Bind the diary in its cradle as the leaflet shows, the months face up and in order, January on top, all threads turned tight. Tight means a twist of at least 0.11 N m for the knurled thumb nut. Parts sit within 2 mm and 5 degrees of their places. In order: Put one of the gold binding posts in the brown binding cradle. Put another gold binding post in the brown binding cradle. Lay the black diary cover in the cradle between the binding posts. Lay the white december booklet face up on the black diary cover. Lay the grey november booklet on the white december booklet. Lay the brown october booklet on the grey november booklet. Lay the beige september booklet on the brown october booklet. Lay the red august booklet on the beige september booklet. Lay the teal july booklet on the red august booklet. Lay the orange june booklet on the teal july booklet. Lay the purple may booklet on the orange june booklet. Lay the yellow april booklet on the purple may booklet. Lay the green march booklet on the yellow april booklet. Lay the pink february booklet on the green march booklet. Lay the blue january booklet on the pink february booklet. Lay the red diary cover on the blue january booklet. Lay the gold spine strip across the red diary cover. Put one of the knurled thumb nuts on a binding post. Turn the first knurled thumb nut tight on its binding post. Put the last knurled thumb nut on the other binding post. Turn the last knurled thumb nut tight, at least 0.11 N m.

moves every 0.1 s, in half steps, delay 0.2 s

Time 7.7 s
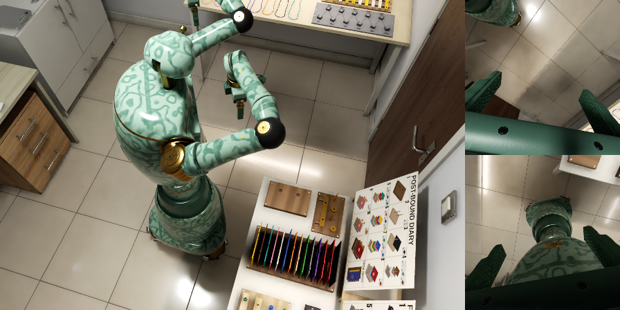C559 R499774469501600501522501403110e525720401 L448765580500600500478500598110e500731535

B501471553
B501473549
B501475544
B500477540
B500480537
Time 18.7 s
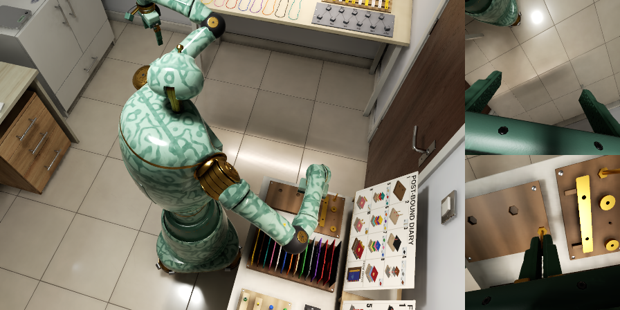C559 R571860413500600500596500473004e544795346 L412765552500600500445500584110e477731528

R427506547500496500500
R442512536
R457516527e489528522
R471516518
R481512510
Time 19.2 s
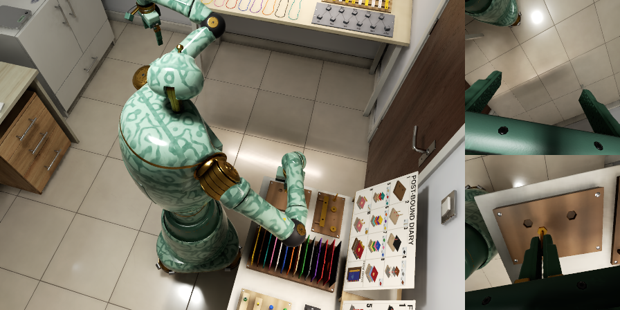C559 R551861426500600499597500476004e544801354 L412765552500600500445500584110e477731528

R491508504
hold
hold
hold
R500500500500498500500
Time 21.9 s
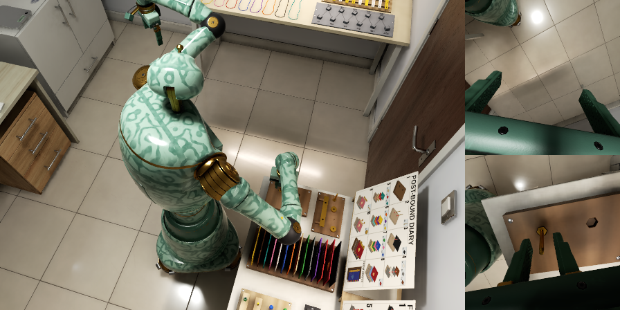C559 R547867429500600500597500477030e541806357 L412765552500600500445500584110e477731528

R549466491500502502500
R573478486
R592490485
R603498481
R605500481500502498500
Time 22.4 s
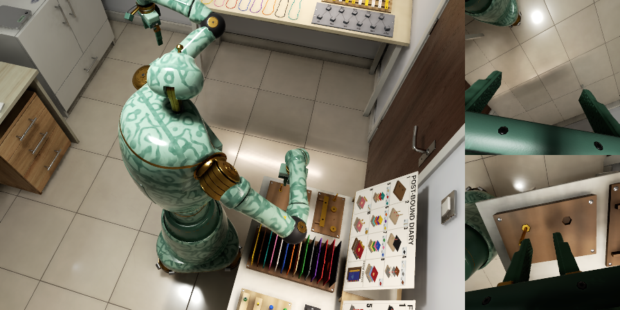C559 R560858426499600499597501476030e546799356 L412765552500600500445500584110e477731528

R607500480
R607500480500502498500
R605500481
R596502484500502498500
R581500486
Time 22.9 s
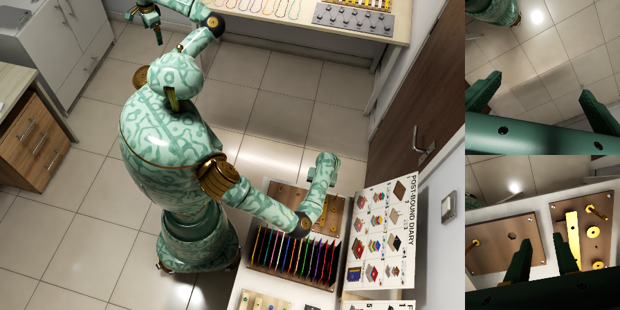C559 R586858422499600500597501475030e549797360 L412765552500600500445500584110e477731528

R558500489
R536500494
R517500496
hold
hold
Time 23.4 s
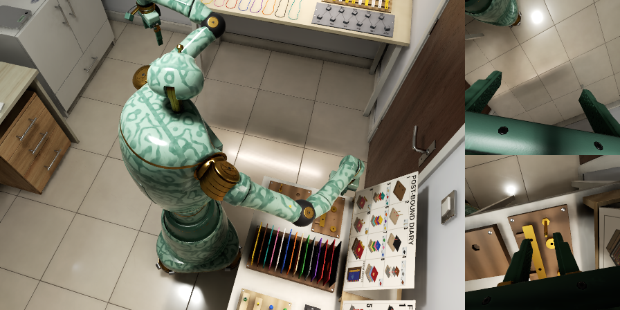C559 R605858418499600500596501474030e552795370 L412765552500600500445500584110e477731528

R498504500
R500510500
R500518500
R500522500
R500526500
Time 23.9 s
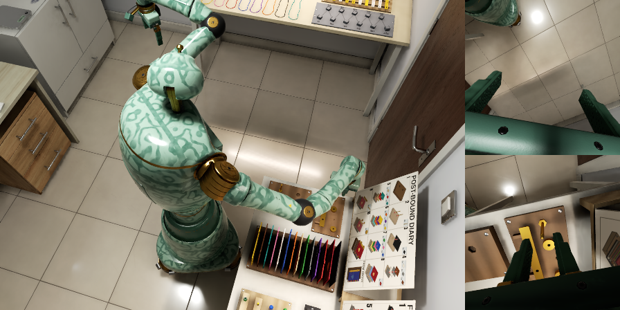C559 R606859418500600500596500474030e552796370 L412765552500600500445500584110e477731528

R500528500
R498526500
R498522500
R498516500
R500510500
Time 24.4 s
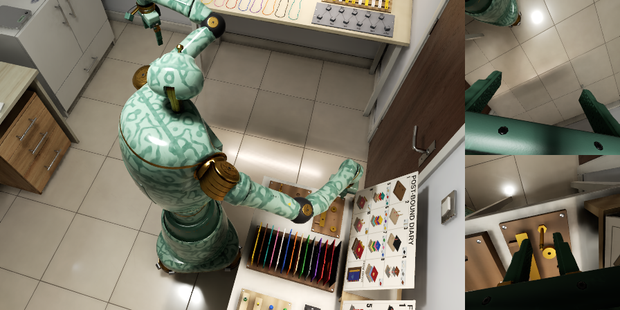C559 R606866418500600500596500474030e551798373 L412765552500600500445500584110e477731528

R500504500
hold
hold
R500500500500500500470
hold
hold
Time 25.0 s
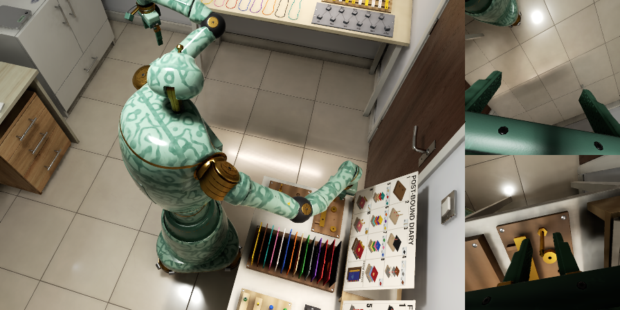C559 R606869418500600500596500474030e551799374 L412765552500600500445500584110e477731528

hold
R499492498
R498484500
R489476502
R477468503
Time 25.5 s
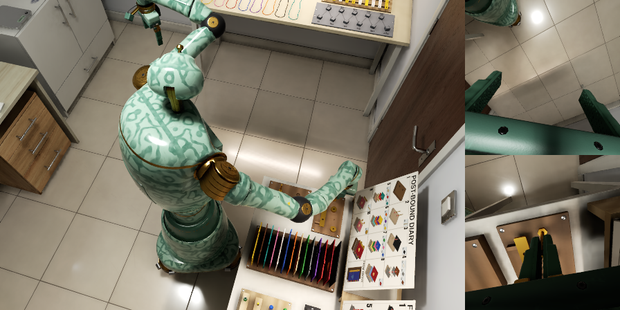C559 R606868418500600500596500474004e551798373 L412765552500600500445500584110e477731528

R454468504
R430474510
R413482512
R402488514500502502500
R398496513
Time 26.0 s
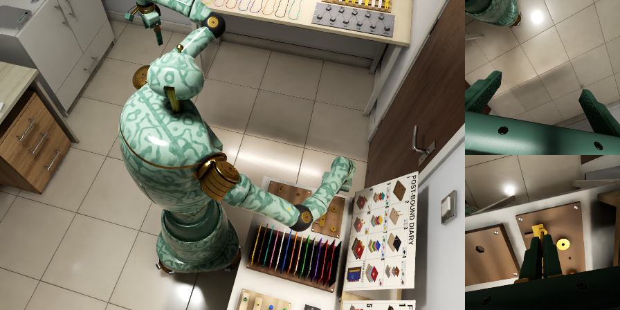C559 R597861419501600500596499474004e549798364 L412765552500600500445500584110e477731528

R405502513
R422508510
R440516509
R460518505
R477516503
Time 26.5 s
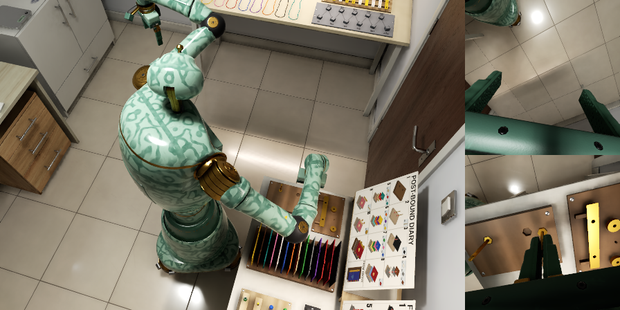C559 R572861423501600500596499473004e546799356 L412765552500600500445500584110e477731528

R489510502
hold
hold
hold
hold
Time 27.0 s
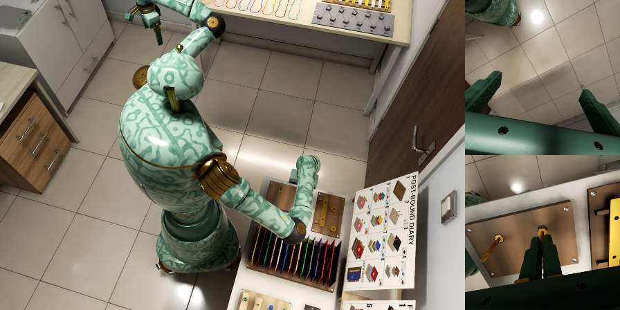C559 R566864424500600500596500473004e544801355 L412765552500600500445500584110e477731528

R499502498
R499504498
R498506500
R500508500
R500508500
R498508500
R498508500
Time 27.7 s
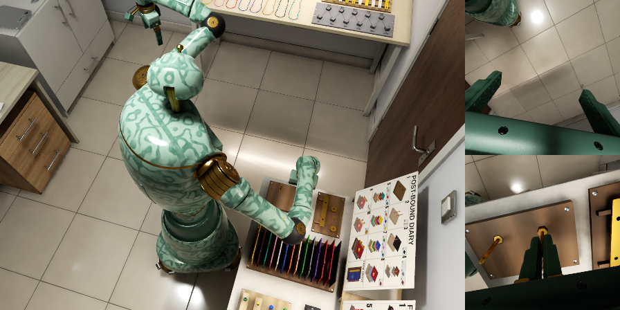C559 R566866423500600500596500473004e544802355 L412765552500600500445500584110e477731528

R500506500
R500504500
hold
R500500500500502500500
hold
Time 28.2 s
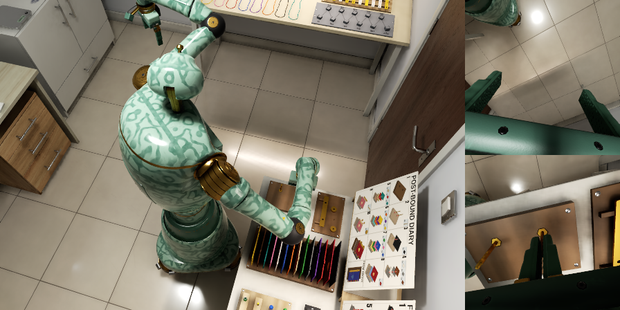C559 R566868424500600500596500473004e543803356 L412765552500600500445500584110e477731528

hold
R498500500500500500510
R498500500500500500508
hold
R500500500
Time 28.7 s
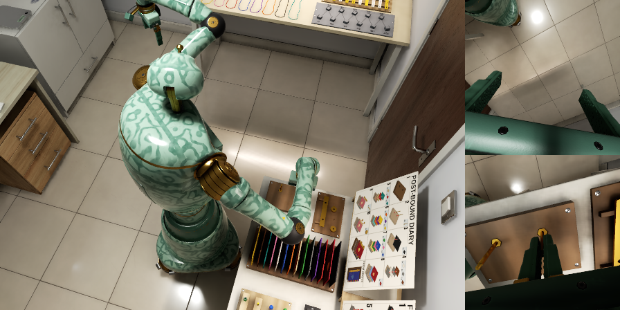C559 R566868424500600499596500472015e543803356 L412765552500600500445500584110e477731528

R500494500
R500484500
R502468499502500499500
R503454495504502499500
R507446489507506496500e501480471
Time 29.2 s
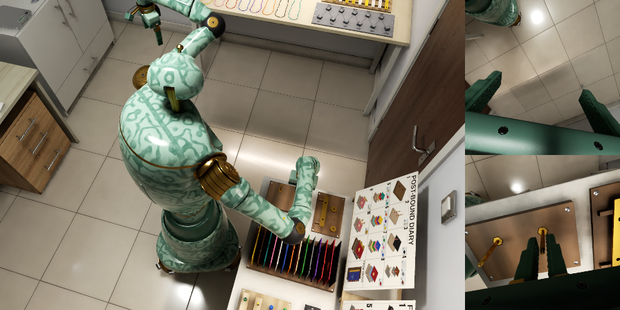C559 R566864424500600500596500472012e544801355 L412765552500600500445500584110e477731528

R514448483514510491500
R520454474520514486500
R527458465523516483500
R533460454523516479500
R536458443524514475500
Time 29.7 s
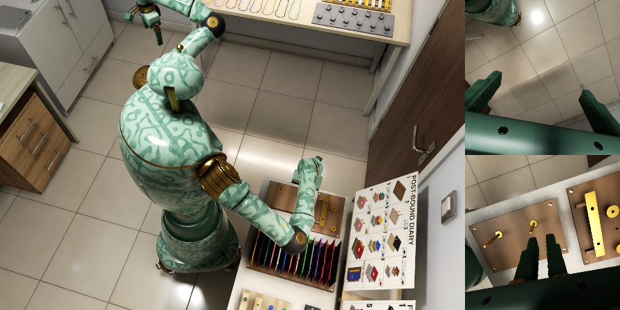C559 R571851418511598514592495462012e542793341 L412765552500600500445500584110e477731528

R539456431520510474500
R539456421513506472500
R537458412506502473500
R534462405502498476500
R532468401498498481500
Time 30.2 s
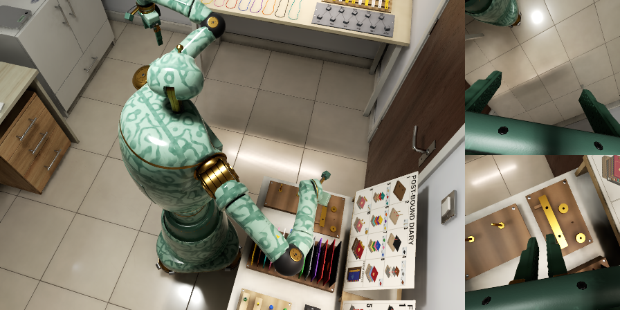C559 R581840398536589526586479453012e534766321 L412765552500600500445500584110e477731528

R528474398495498485500
R524478397497498487500
R520482396500498490500
R517484393504500491500
R512488394508500492500
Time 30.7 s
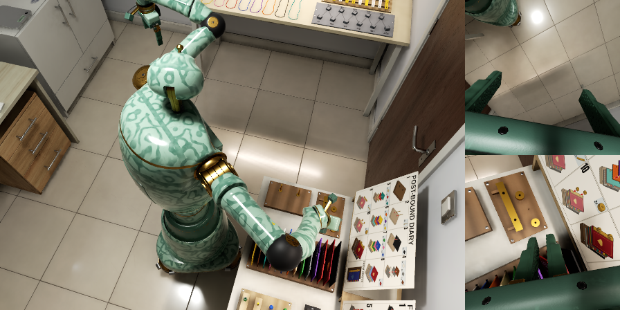C559 R588833373548584525583466456012e528740319 L412765552500600500445500584110e477731528

R508492395512498494500
R502494396511494498500
R497498397509488504500
R492504402508482508500
R489512413511478513500
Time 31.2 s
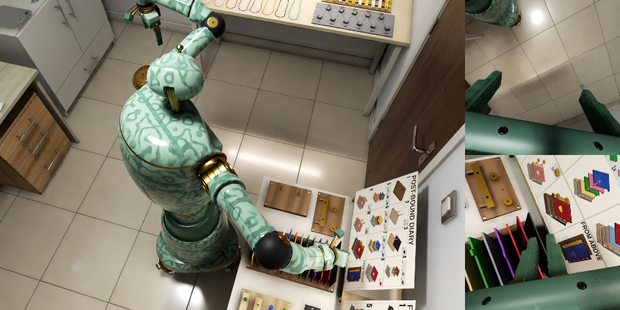C559 R590831341549580535584467457012e521728319 L412765552500600500445500584110e477731528

R487520425517476516500
R487524440522478520500
R490528455526484519500
R493528468529488517500
R497526479530494513500
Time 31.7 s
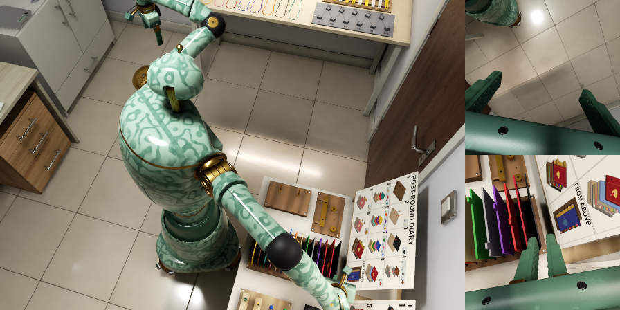C559 R587837322528578556595486471012e529742319 L412765552500600500445500584110e477731528

R497522487524498510500
R497514493517500506500
R501508496510502502500
R500502498504502501500
hold
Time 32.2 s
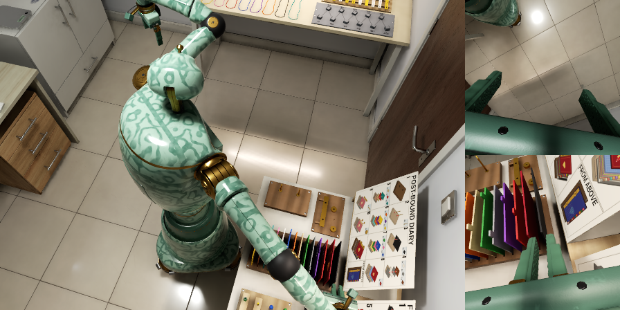C559 R586842319520568571596500473012e530762318 L412765552500600500445500584110e477731528

hold
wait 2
L494496499499500504500
L485490494497500512500e501514506
L476482490495502519500e504528511
L470474489494502527500e502540517
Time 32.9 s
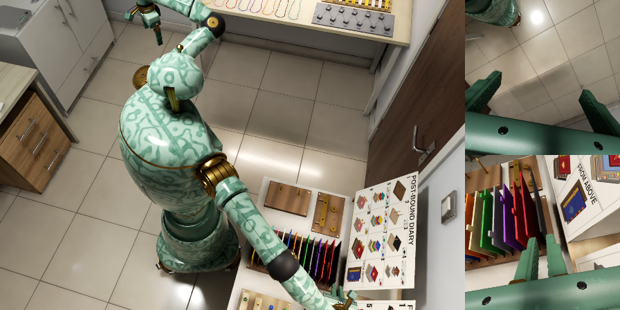C559 R586842319520567571596500473012e530764318 L411764552498600499445499584110e477733528

L465466484492502535500e502550519
L464454477490502543500e499558520
L470440472486502550500e496572524
R500500500 L479428468482500558500e492582525
L494418464479500563500e486594525
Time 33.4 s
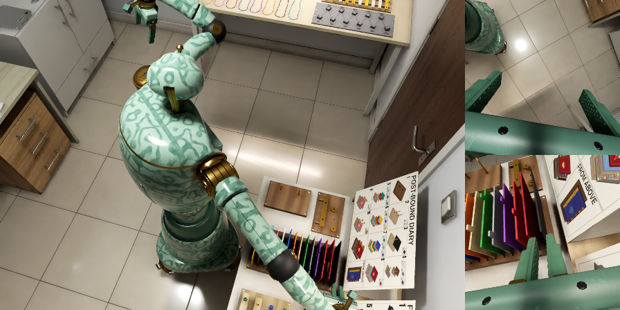C559 R586842319520567571596500473012e530764318 L403756548471596494448490585110e477743532

L518412459474498568500e481600520
L545410457471494573500e474608516
L576416454469492579500e464614512
L607430453469490581500e455616506
L637456452470486583500e444616501
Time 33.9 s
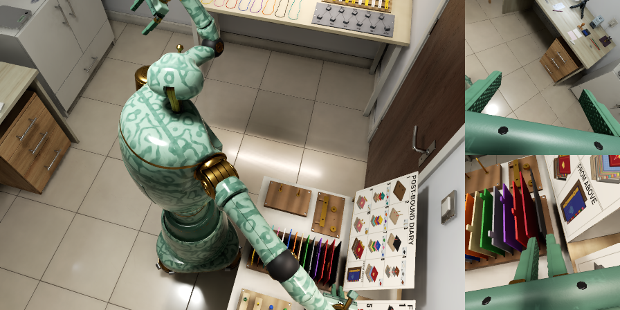C559 R586842319520567571596500472012e530764318 L405734538423559477458479588110e473767538

L660488447472480584500e433614495
L679522437472474584500e429606487
L711552406468458577500e444588475
L746572362468432558500e480560462
L762590329480410534500e516532457
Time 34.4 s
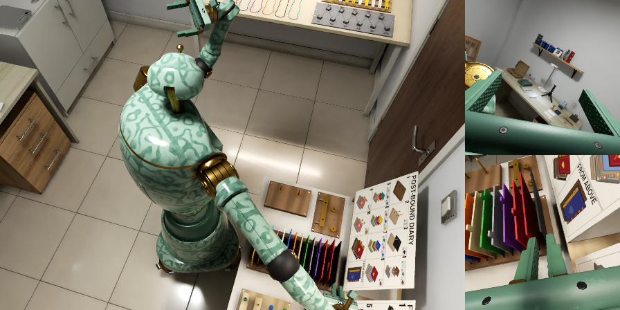C559 R586842319520567571596500472012e530764318 L444725524411481459464473589110e458798536

L752610319502402511500e537514457
L730638324522406495500e543504457
L704666338539416482500e541498456
L672686355553430473500e537496457
L639694381561446467500e534496461
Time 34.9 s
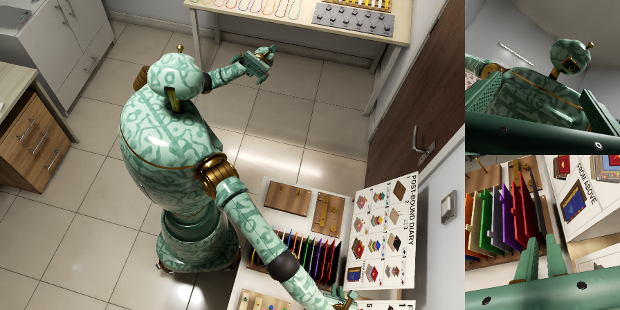C559 R586842319520567571596500472012e530764318 L510752482468455417417471547110e463807524

L610692407564460464500e529498464
L581680433564472462500e524498469
L560662454562482463500e519496472
L544636471555492466500e518494475
L533610483548498472500e515494479
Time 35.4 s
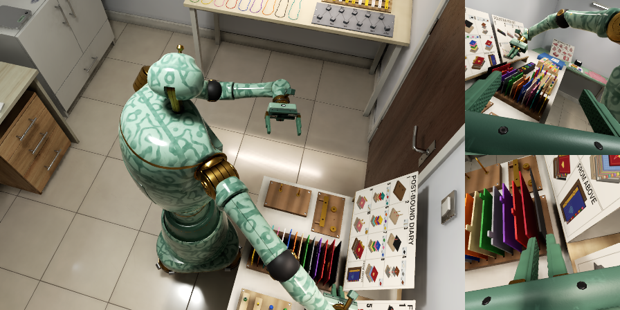C559 R586842319520567571596500473012e530764318 L547807451506513401400495493110e473806512

L524584493538500478500e510496484
L515556499526500484500
L506530501515500489500
L502510500
L500500500502500500500
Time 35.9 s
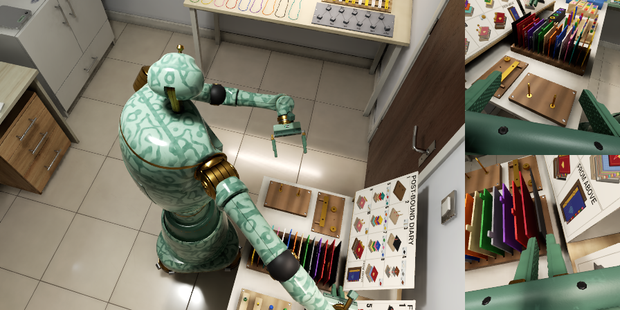C559 R586842319520567571596500473012e530764318 L554830447513542410402518494110e475805508

hold
hold
hold
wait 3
R501502504
R502508511
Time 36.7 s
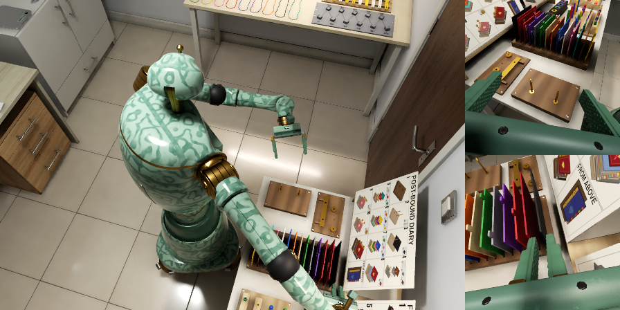C559 R586842319520567571596500473012e530764318 L554832447514544411402520494110e476805508

R502514517
R503520521
R506524528
R507528530
R506526528
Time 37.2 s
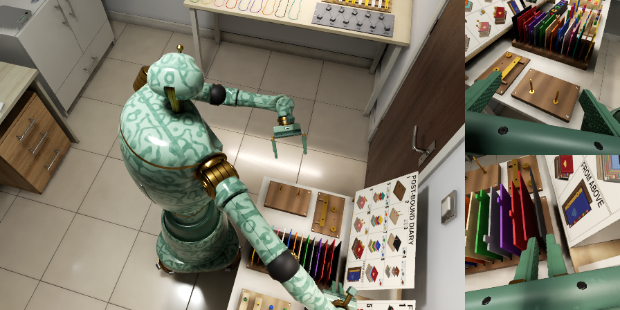C559 R587847324520567572596500473012e530766318 L554832447514544411402520494110e476805508

R504522526500500498500
R504516517
R502510511
hold
R500500502
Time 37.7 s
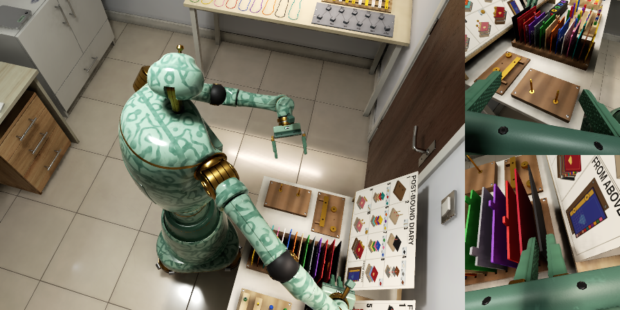C559 R589852329521567572596500473012e530769319 L554832447514544411402520494110e476805508

hold
hold
R500498500500500500488
hold
hold
hold
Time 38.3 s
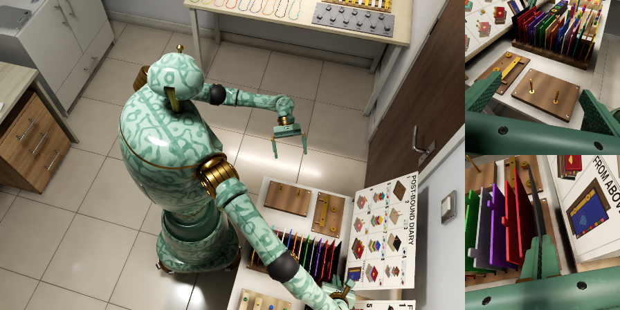C559 R589852330521567572596500473002e530769319 L554832447514544411402520494110e476805508

R498490500
R498476501
R498452500
R500424500
R500398500
R498382501
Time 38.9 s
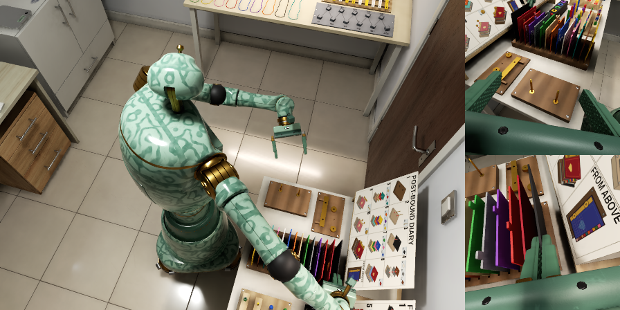C559 R589847330521567571596499472002e530763318 L554832447514544411402520494110e476805508

R494386507503500503500
R488400516509506504500
R479426528519514508500
R468454542527522515500
R457482552533528518500
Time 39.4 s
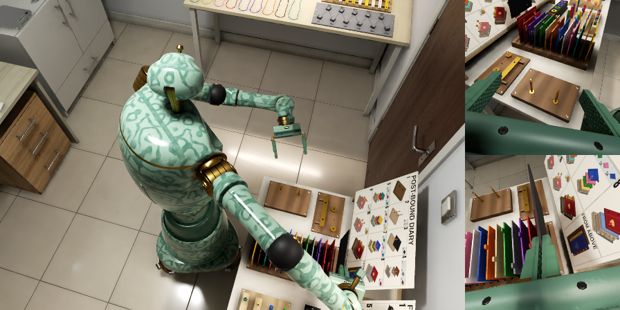C559 R588819331522566572595501470002e528737320 L554832447514544411402520495110e476805508

R451496560538532521500
R450504566540534522500
R449508570540534522500
R449512576542534522500
R450514583542534522500
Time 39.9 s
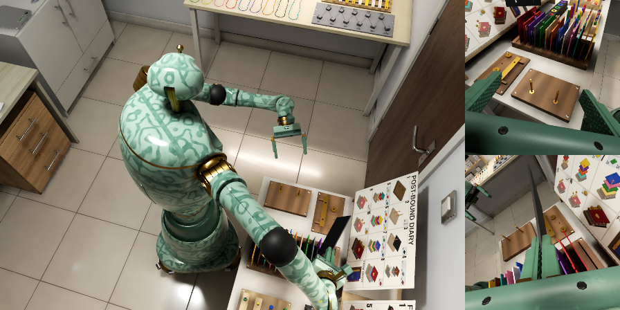C559 R577814346534546582582529450002e523729320 L554832447514544411402520495110e476805508

R448516589540534522500
R449518595540534522500
R449522595540534522500
R449524593540534524500
R449526593542534524500
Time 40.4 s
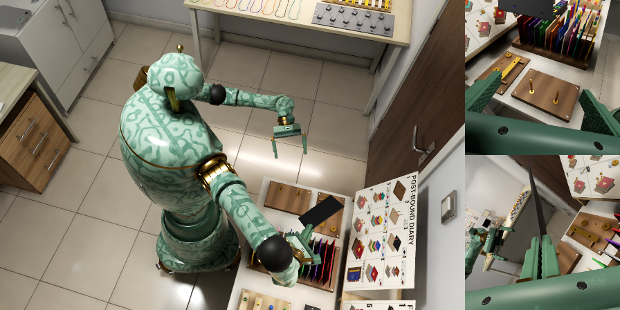C559 R563818369554523581554565446002e522735317 L554832447514544411402520495110e476805508

R449530593540534522500
R448538591540534522500
R449544585538534521500
R451554571534530520500
R452566555531526517500 L498498500
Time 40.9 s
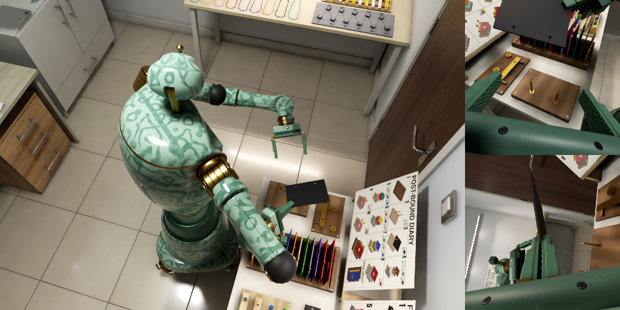C559 R550827394575508565522591464002e528766317 L554832447514544411402520494110e476805508

R459574536527522515500
R467576519522518513500
R473570510514512509500
R483556504507508506500
R491540502503504503500
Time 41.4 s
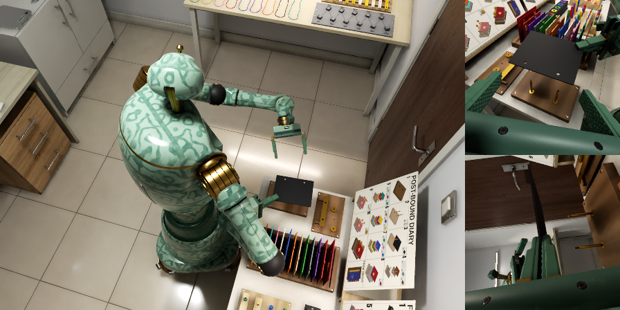C559 R538847407588505546500599490002e522806332 L554832447514544411402520494110e475805508

R496522501
R498510500
hold
R500500500
hold
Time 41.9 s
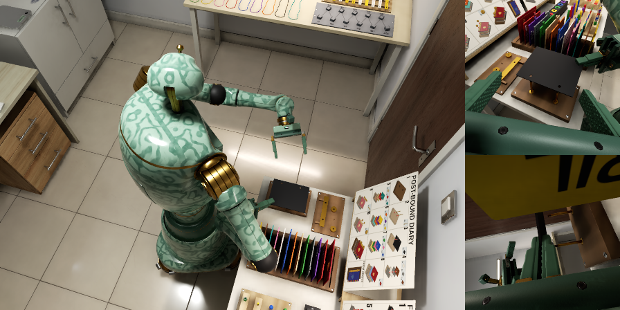C559 R536855408590505544498600492002e520810335 L554832447514544411402520494110e475805508

R500498500500502500500
hold
hold
R500500500
R500502502500500498500
R499504504
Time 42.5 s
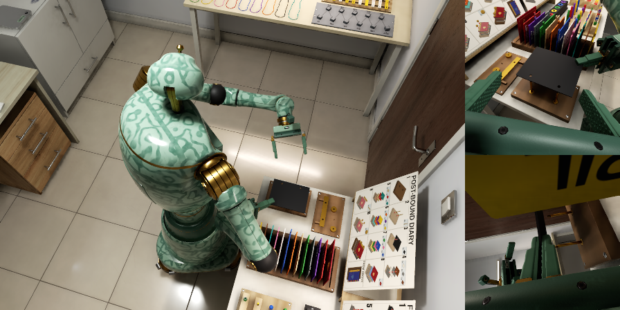C559 R536855408590506543498600492002e520810335 L554832447514544411402520494110e475805508

R499506504
R500506502
R500508502500500498500
R500510502
R498510500
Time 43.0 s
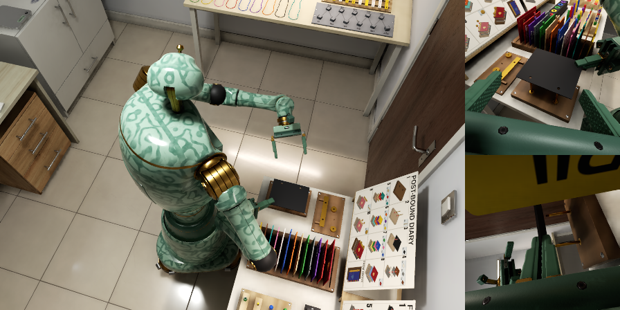C559 R536856408590505543498600492002e519811336 L554832447514544411402520494110e475805508

R498510500
R500510500
R500510500
R498510500
R498510500500500502500
